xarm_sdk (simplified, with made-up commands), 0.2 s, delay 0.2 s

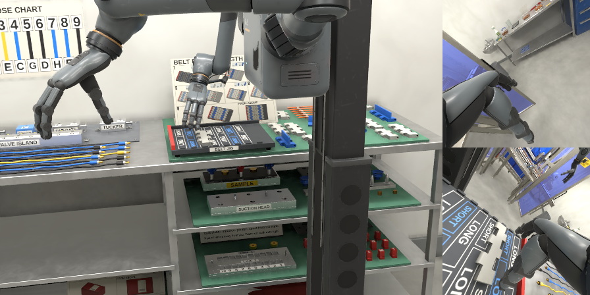R 244 -453 105, 22 -1 -97, 21 98 3, 96, tips 17 -12 122, 29 107 123, 6 107 124, -18 106 121. L 542 404 352, 0 0 -100, -92 -39 0, 96, tips 17 13 122, 29 -106 123, 6 -107 125, -18 -107 121. Base. Camera 412 1363 598, -13 -94 -31, -99 15 -3
right.set_servo_cartesian([244.4, -452.6, 105.5, 178.1, 12.7, 167.7])
right.set_gripper_position(850)
right.move_thumb(16.5, -12.4, 121.9)
right.move_index(29.1, 106.5, 123.3)
right.move_middle(5.6, 106.6, 124.1)
right.move_ring(-17.9, 105.6, 121.2)
left.set_servo_cartesian([541.8, 403.5, 352.0, -179.9, -0.1, -67.2])
left.set_gripper_position(850)
left.move_thumb(16.9, 12.6, 122.0)
left.move_index(29.1, -106.0, 123.5)
left.move_middle(5.6, -106.9, 124.6)
left.move_ring(-18.0, -107.0, 121.0)
base.move(0.0, 0.0, 0.0)

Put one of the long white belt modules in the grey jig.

right.set_servo_cartesian([243.9, -452.4, 105.4, 178.2, 12.2, 170.7])
right.set_gripper_position(761)
right.move_thumb(16.5, 1.0, 122.9)
right.move_index(28.1, 99.1, 124.3)
right.move_middle(5.6, 98.7, 124.4)
right.move_ring(-17.0, 98.6, 120.7)
base.move(-0.1, 0.0, 0.0)
